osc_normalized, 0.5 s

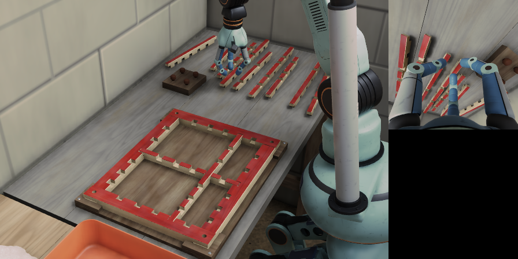R 375 -183 83, -2 1 -100, 100 -1 -2, 32, tips 0 -24 146, 21 12 147, -21 12 147. Base. Camera -245 1161 889, 40 -71 -58, -87 -49 0

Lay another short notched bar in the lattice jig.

[0.257, -0.691, 0.007, -0.002, -0.008, -0.014, 0.55, 0.000, 0.000, 0.000, 0.000, 0.000, 0.000, 0.000, 0.000, 0.000, 0.000, 0.000, 0.000]
